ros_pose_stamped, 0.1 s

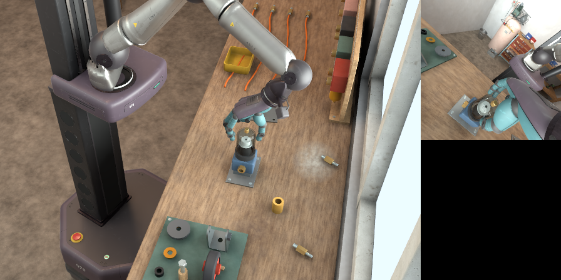R 527 15 139, 1 0 -100, -89 -46 -1, 56, tips 15 11 125, 24 82 125, 6 82 126, -10 40 66, -22 39 60. Base. Camera 1037 -911 1179, -39 58 -71, 82 57 1
pose: {position: {x: 0.5273, y: 0.0145, z: 0.1388}, orientation: {x: -0.855, y: 0.519, z: -0.005, w: 0.001}}
gripper: {position: 0.0560}
thumb: {thumb_x: 0.0148, thumb_y: 0.0113, thumb_z: 0.1248}
index: {index_x: 0.0236, index_y: 0.0821, index_z: 0.1251}
middle: {middle_x: 0.0064, middle_y: 0.0824, middle_z: 0.1255}
ring: {ring_x: -0.0098, ring_y: 0.0402, ring_z: 0.0662}
little: {little_x: -0.0216, little_y: 0.0387, little_z: 0.0599}
base: {forward: 0.0000, left: 0.0000, turn_left: 0.000}

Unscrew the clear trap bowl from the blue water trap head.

pose: {position: {x: 0.5273, y: 0.0148, z: 0.1384}, orientation: {x: -0.857, y: 0.515, z: -0.002, w: 0.003}}
gripper: {position: 0.0547}
thumb: {thumb_x: 0.0147, thumb_y: 0.0128, thumb_z: 0.1248}
index: {index_x: 0.0237, index_y: 0.0801, index_z: 0.1256}
middle: {middle_x: 0.0065, middle_y: 0.0804, middle_z: 0.1256}
ring: {ring_x: -0.0098, ring_y: 0.0403, ring_z: 0.0662}
little: {little_x: -0.0214, little_y: 0.0387, little_z: 0.0599}
base: {forward: 0.0001, left: 0.0001, turn_left: 0.000}
